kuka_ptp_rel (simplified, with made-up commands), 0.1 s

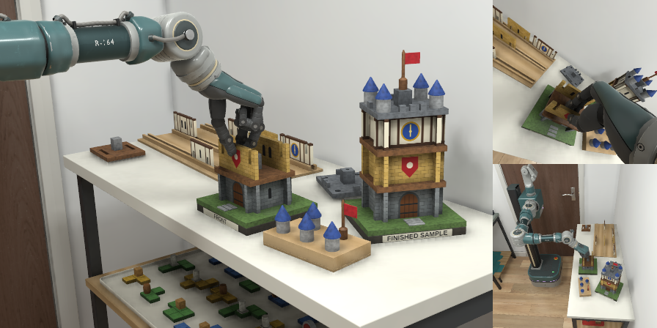R joints 80 89 -83 96 81 -49 16, 520 -477 124, 4 2 -100, 100 -8 4, 2, tips 15 36 124, 24 53 126, 7 55 125, -11 43 56, -22 42 51. Torso joints 612. Base. Camera -111 -1461 438, 53 80 -28, 83 -56 -4

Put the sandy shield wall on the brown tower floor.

PTP_REL {A1 0.04, A2 -0.03, A3 0.06, A4 -0.02, A5 0.01, A6 -0.09, A7 -0.01}
GRIP(1.0)
SET_thumb({thumb_x -1.0, thumb_y -3.6, thumb_z 1.0})
SET_index({index_x 0.5, index_y 2.5, index_z 1.0})
SET_middle({middle_x 0.0, middle_y 1.5, middle_z 0.5})
